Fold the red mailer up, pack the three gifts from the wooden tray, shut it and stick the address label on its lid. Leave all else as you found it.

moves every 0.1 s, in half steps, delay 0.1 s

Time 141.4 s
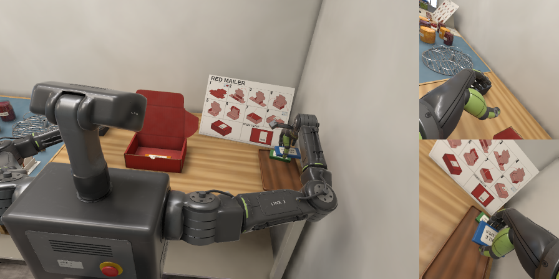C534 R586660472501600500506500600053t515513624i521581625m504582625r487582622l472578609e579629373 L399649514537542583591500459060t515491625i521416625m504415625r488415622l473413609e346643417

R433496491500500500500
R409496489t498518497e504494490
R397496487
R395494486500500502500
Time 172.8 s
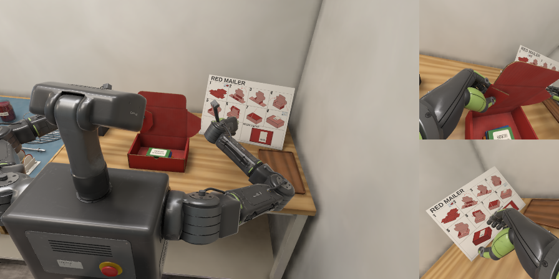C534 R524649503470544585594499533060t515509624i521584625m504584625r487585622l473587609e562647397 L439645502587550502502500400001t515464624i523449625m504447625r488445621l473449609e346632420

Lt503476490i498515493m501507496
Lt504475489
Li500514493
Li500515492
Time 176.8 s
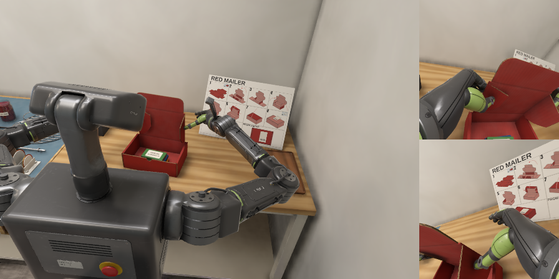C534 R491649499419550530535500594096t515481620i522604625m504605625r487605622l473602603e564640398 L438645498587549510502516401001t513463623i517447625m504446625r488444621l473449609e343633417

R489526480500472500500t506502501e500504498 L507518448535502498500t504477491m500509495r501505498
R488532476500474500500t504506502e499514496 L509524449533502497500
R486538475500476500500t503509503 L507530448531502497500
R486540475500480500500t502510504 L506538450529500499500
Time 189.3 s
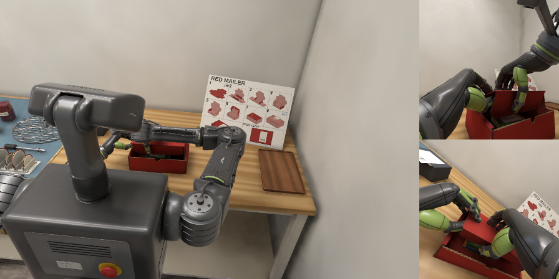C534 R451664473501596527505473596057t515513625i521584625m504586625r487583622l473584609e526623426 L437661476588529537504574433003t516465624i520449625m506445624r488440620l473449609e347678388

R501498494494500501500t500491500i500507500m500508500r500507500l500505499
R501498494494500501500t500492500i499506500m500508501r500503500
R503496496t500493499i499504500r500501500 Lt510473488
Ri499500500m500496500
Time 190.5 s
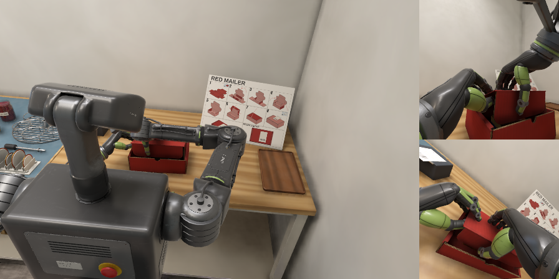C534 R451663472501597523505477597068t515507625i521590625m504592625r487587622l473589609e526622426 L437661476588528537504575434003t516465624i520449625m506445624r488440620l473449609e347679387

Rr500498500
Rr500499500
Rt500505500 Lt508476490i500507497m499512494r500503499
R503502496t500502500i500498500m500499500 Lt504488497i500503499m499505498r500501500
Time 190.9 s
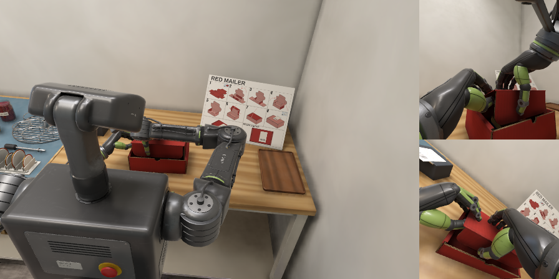C534 R451663472501597522505477597068t515507625i521589625m504592625r487587622l472587609e526622426 L437660477588528537504575434002t516465624i520449625m506445624r488440620l473449609e347679387

R503502494t500499500i500501500m500501500r500501500l500501500 Lt500501500i500499500m500499500r500499500
R504504490500498500500t500497500i500503500m500503500r500503500l501502500 Lt500502500i500497500m500497500r500497500l500497500
R504506489t500496500i500504500m500505500r500505500l500504499 Lt501504499i500495500m501496500r500496500l500495500
R504506490498496500500t500491500i500506500m500507500r500511500l500510497 L500502498498500500500t501507499i500489500m500492500r500491501l499483500
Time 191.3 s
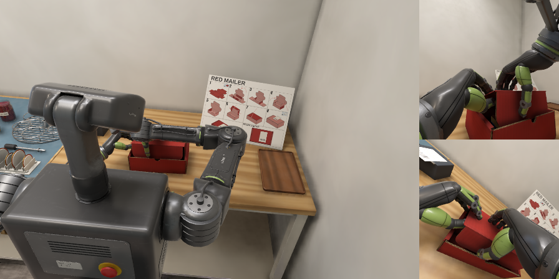C534 R451664471501597523504477597075t515503625i521593625m504595625r487589622l473589609e527622426 L437661476588528537504575434008t515468625i520447625m506443624r488438620l473448609e347679387

R504506489t500491500i500506500m500507500r500511500 L498506498496500499500t501506500i500489501m499491501r500491501
R506506489498498502500m500505500r500509499l500507497 L491502494m498494501r500496501l499490500
R506504491498498502500t500499500m500503500r500501500 L477494490r500503501l500497500
R503504494r500498500 L462486487500500502500
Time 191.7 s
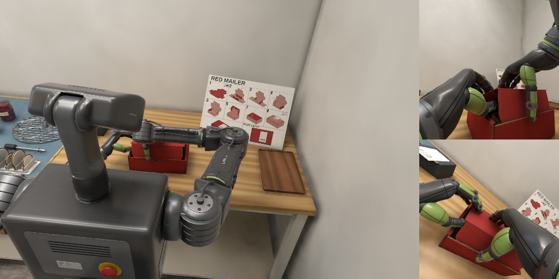C534 R451664469500597522502478597093t515494625i521601625m504603625r487601621l472598606e528623425 L436662476588529537504573432025t515475624i520436625m505435625r487430621l472433610e346679386

Rt500502500i500497501m500499500l500499500 L450482485t500501500i501497500m499498500r500501500l501497500
Ri500496502m500498501l500500501 L444478482t500504500i501493500m499494500r500495500l500493500
R503504496t500499500m500496501r501500500 L444472484t499503500
R503508494m500495501l500500501 L443460486m500496500r500496500
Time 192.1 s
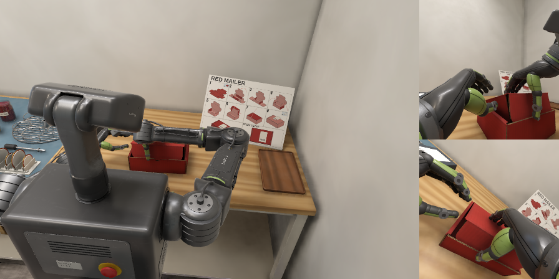C534 R451664469500597522502478597092t515496625i521602625m504604625r487600621l472598605e529623425 L424658473588529537504573432031t515477625i521431626m504431625r487430622l473428610e337672382

R503514494i500496501 L445446491
R501522494m500495500l500501500 L446446495501496504500
R501528494496500499500i500496500r499500500 L449458501503490509500
R501528492m499496500 L450480508504482515500
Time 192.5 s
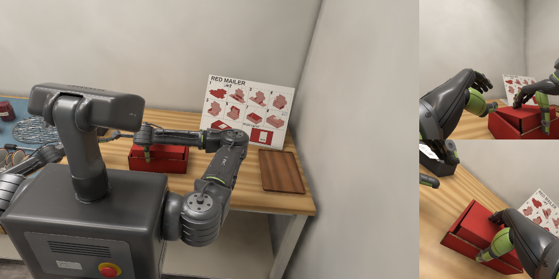C534 R451668468500598522502478598091t515494625i521599626m504601625r488600621l473598606e529625425 L412648471587531539504574433035t515478625i521429626m504428625r487428622l472426610e328661377

R501526492m499496500 L451496512507476519500
L453506514508474522500
R503502494m500495501 L455508515508472524500
R503484496496500501500i499500500m500494501 L455508517508472524500
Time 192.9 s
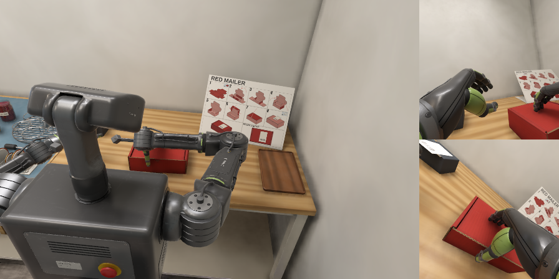C534 R451671468501598522501478598090t515494625i521598625m504602625r487600621l472599605e529627425 L400648475573541555504577437035t515478625i521429626m504428625r487428622l472426610e325658372

R502460498t500501500i499497500m500493501r500497500e498472502 L455508517508472524500
R506446501498494500500t500511500i500488500m500487500r500488500l500492503 L455508517508472524500
R513448504498488500500m500488500r500488500 L453508514508472524500
R527462509496480499500t500510500i500490500m500488500r500488500l500493503 L455508517508472526500
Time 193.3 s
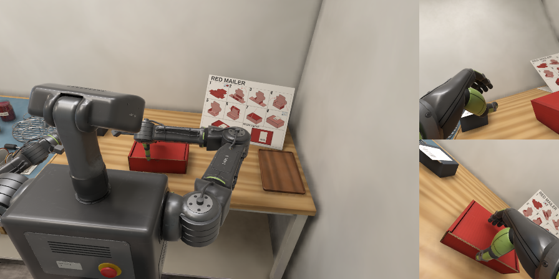C534 R452663468500598520498480598074t515500625i521590626m504590626r487592622l472595607e530623425 L388651479552548571503581442035t515478625i521429626m504428625r487428622l472426610e326662368

R538474513494472497500t500509500i500489500m500488500r500488500l500487502 L457510517508472526500
R544480516494466497500t500510500i500489500m500488500r500488500l500484501 L454510519508472524500e515522494
R546484518494464497500t500509500i500489500m500494500r500489500 L454510519508472524500e517524497
R544484518494462499500t500509500i500494500m500496500r500495500l500497500 L458514521508474522500e524530504
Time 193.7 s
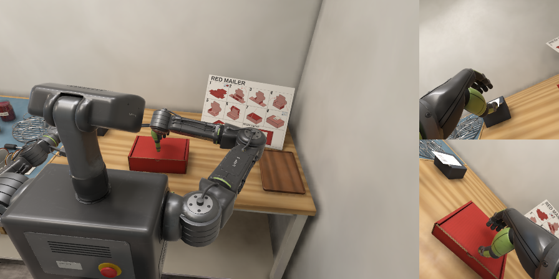C534 R460658471499599515477485596048t515512625i521576626m504575626r487577622l473578609e540620420 L377653484526551582499585447035t515478625i521429626m504428625r487428622l472426610e328666367

R544484516494462499500t500499500i500498500r500497500l500497500 L465522527507476519500
R546484518496464497500t500508499i500494499m500495499l500498500 L478528533506484513500
R546486518496464497500t500505500i500499500m500499500 L492530535503492507500
R546484518494464497500t500511498i500495499m500497499 L500522524
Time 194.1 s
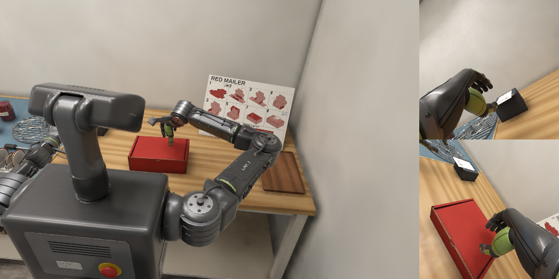C534 R469655475497599510451490586037t515519625i521570625m504571625r487573622l473575609e550619414 L369659490508550586497587450035t515478625i521429626m504428625r487428622l472426610e334673368

R546486518494464497500t500501500i500502500m500501500 L500508510
R546486516495464495500i500502500 L502500500
R546486516495462495500
R544486518495462495500
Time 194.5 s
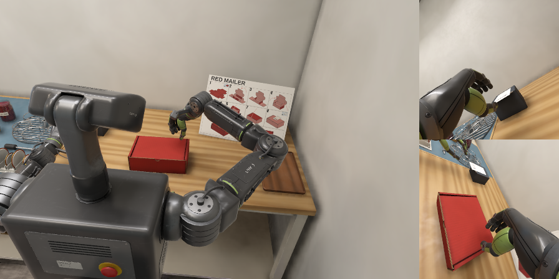C534 R479653479498600504429496570033t515522624i521571625m504571625r487573622l473575609e554619411 L369662493507550586497587450035t515478625i521429626m504428625r487428622l472426610e337676371

R542488517494464497500
R534488514496472497500
R525490508498480498500
R514494502498488498500
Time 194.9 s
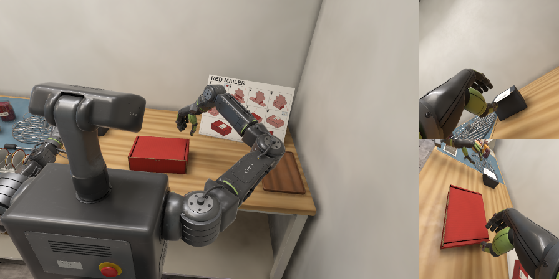C534 R487650482499600500414500551034t515522624i521571625m504571625r487573622l473575609e552620412 L369662493507550586497586450035t515478625i521429626m504428625r487428622l472426610e337676371

hold
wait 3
R502498498
R504498499
hold
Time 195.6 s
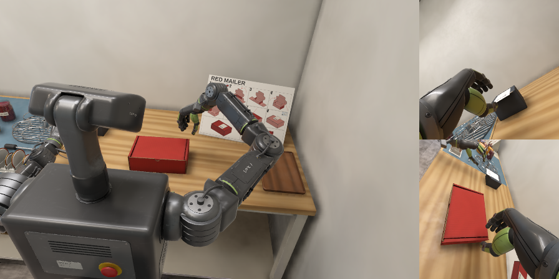C534 R488650483500600499412501548034t515522624i521571625m504571625r487573622l473575609e551620413 L369662493507550586497586450035t515478625i521429626m504428625r487428622l472426610e337676371

hold
L501504508
L501512518502500502500
L503524533502502502500
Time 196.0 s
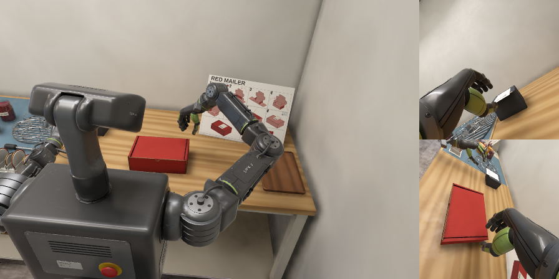C534 R488650483500600499412501548034t515522624i521571625m504571625r487573622l473575609e551620413 L369662494507550586497587450035t515478625i521429626m504428625r487428622l472426610e338676371

L502530545
L501528551
L502518549
L503510543
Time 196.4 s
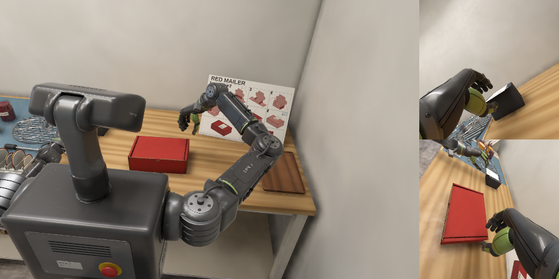C534 R488650483500600499412501548034t515522624i521571625m504571625r487573622l473575609e551620413 L369668503507550586496587450035t515478625i521429626m504428625r487428622l472426610e343680378

L504504537
L505500529
L503498519500500502500
L501498508
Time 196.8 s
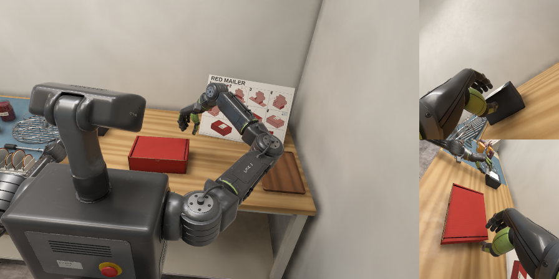C534 R488650483500600499412501548034t515522624i521571625m504571625r487573622l473575609e551620413 L370670512507550586496587450035t515478625i521429626m504428625r487428622l472426610e348680386

hold
hold
Lt500494500i500506500m500505500r500505500l500504500
hold
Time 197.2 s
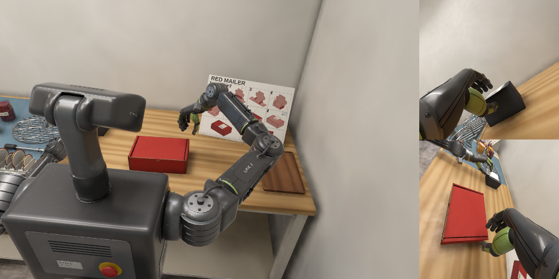C534 R488650483500600499412501548034t515522624i521571625m504571625r487573622l473575609e551620413 L370671513507550586495587450034t515478625i521429626m504428625r487428622l472426610e348679387

Lt500494500i500506500m500505500r500505500l500505500
Lt500495500i500506500m500505500r500505500l500505500
Lt500495500i500506500m500505500r500505500l500505500
Lt500496500i500506500m500505500r500505500l500506500
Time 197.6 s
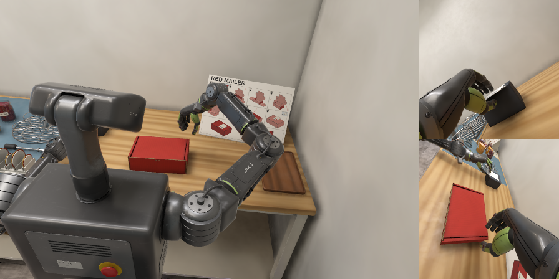C534 R488650483500600499412501548034t515522624i521571625m504571625r487573622l473575609e551620413 L370671513507550586495587450020t515471625i521437626m504435625r487435622l472432610e348679387

Lt500495500i500506500m500505500r500505500l500506500
Lt500495500i500506500m500505500r500505500l500506500
Lt500495500i500506500m500505500r500505500l500506500
Lt500495500i500506500m500505500r500505500l500506500
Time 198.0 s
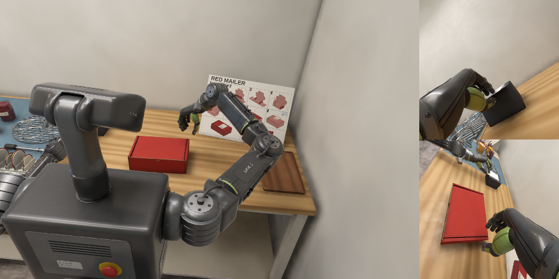C534 R488650483500600499412501548034t515522624i521571625m504571625r487573622l473575609e551620413 L370671513507550586495587450007t515465625i521444626m504442625r487441622l472439610e348679387

Lt500495500i500502499m500505500r500505500l500506500
Lt500494500i499501499m500505500r500506500l500505499
Lt500496499i499506498m500500499r500508500l500507499
Lt501489496i499508497m500501498
